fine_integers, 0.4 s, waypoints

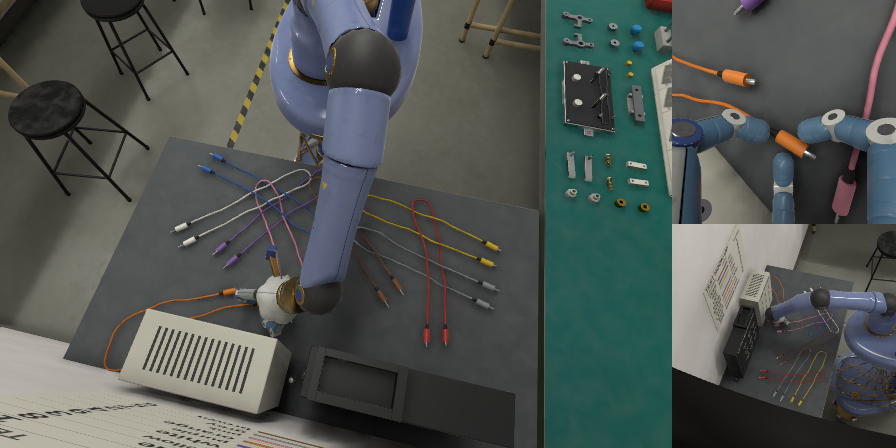R 600 -9 7, 2 -52 -86, -4 85 -52, 27, tips 0 -22 133, 19 10 132, -19 10 132. Base. Camera 727 165 809, -39 -7 -92, -22 98 2
60010,-927,704,-738,30186,-8439,2692,0,-2160,13272,1864,1034,13230,-1887,1022,13218,0,0,0

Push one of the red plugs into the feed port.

60107,-959,1091,-740,30189,-8442,2851,0,-2145,13280,1904,1010,13221,-1987,1222,13318,0,3,0
